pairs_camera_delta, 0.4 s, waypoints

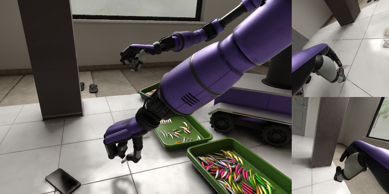R -136 -212 1361, -56 82 9, -81 -57 13, 14, tips 30 53 195, 30 111 198, 10 76 130, -17 70 115, -37 68 104. L -92 268 824, -4 92 38, 95 16 -28, 0, tips 29 -62 196, 32 -95 198, 12 -78 113, -17 -73 101, -38 -72 91. Camera 625, 2 -92 -39

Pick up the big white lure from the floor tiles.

R: position x=+0 y=+0 z=+1 rotation rx=-0.7 ry=-0.2 rz=+0.5 grip=+1 thumb thumb_x=+0 thumb_y=+0 thumb_z=+1 index index_x=+0 index_y=+0 index_z=+0 middle middle_x=+0 middle_y=+0 middle_z=+0 ring ring_x=+0 ring_y=+0 ring_z=+0 little little_x=+0 little_y=-1 little_z=+1 | L: position x=-17 y=-63 z=+17 rotation rx=-3.1 ry=+3.2 rz=+4.8 grip=+1 thumb thumb_x=+1 thumb_y=-4 thumb_z=-2 index index_x=+0 index_y=+2 index_z=-1 middle middle_x=+0 middle_y=+0 middle_z=+0 ring ring_x=+0 ring_y=+0 ring_z=+0 little little_x=+1 little_y=+0 little_z=+1
